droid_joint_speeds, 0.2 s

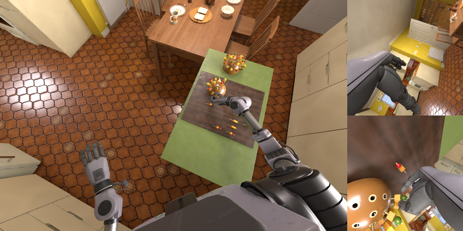R joints -11 39 98 67 -43 -152, 487 -435 85, 93 -9 -36, -16 77 -62, 11, tips 14 28 124, 22 66 125, 5 44 67, -12 41 60, -27 38 55. L joints -49 23 130 -83 -24 71, 331 315 261, 68 42 -61, -73 29 -62, 96, tips 15 12 123, 26 -105 124, 5 -106 125, -16 -106 122, -40 -102 103. Torso joints 636. Base. Camera 209 -18 840, 29 -11 -95, -35 -94 0

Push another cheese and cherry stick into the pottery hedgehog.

[-0.16, 0.03, 0.24, -0.21, 0.10, 0.65, 0.87, 0.003, 0.001, 0.005, 0.000, 0.000, 0.000, 0.000, -0.002, 0.019, 0.001, -0.005, 0.021, -0.002, 0.001, 0.005, 0.00, 0.00, 0.00, 0.01, 0.00, 0.00, 0.00, 0.000, 0.000, 0.000, 0.000, 0.000, 0.000, 0.000, 0.000, 0.000, 0.000, 0.000, 0.000, 0.000, 0.000, 0.000, 0.000, 0.000, 0.000, 0.00]
